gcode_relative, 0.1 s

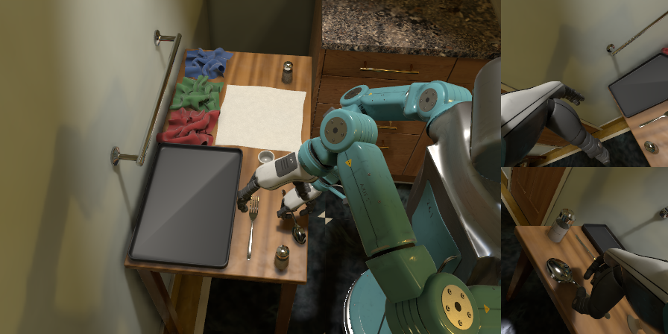R 435 -175 28, 0 0 -100, 99 13 0, 9, tips 17 30 107, 18 65 108, 6 43 74. L 535 -12 393, 0 0 -100, -100 0 0, 96, tips 15 12 123, 21 -106 124, 4 -106 125. Base. Camera 635 428 1107, -7 -59 -81, -99 12 0

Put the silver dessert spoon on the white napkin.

T1 G91 G1 X0.0 Y-0.1 Z-1.2 A0.0 B0.0 C0.0 S9.6
